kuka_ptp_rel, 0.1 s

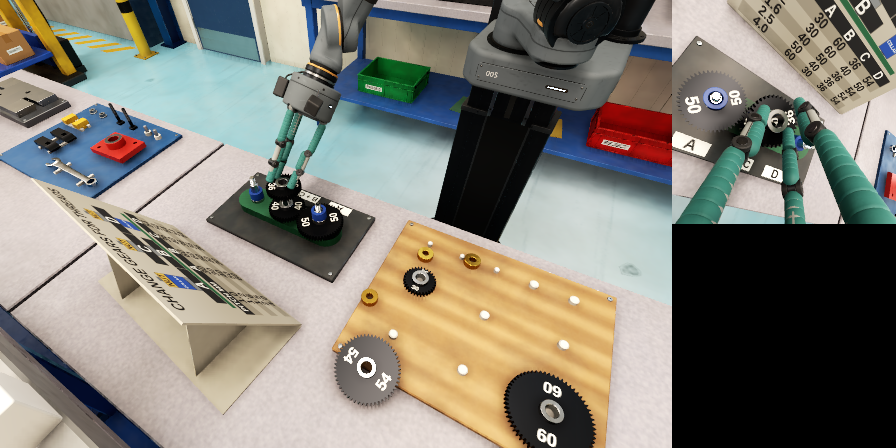R joints -33 92 50 97 72 35 -41, 582 -288 969, 63 -10 -77, 76 -12 64, 38. Torso joints 840. Base. Camera 947 140 1436, -52 -41 -75, -58 81 -5

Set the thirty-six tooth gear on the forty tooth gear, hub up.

PTP_REL {A1 0.29, A2 -0.10, A3 0.13, A4 -0.16, A5 -0.23, A6 0.14, A7 0.01}
GRIP(30.5)
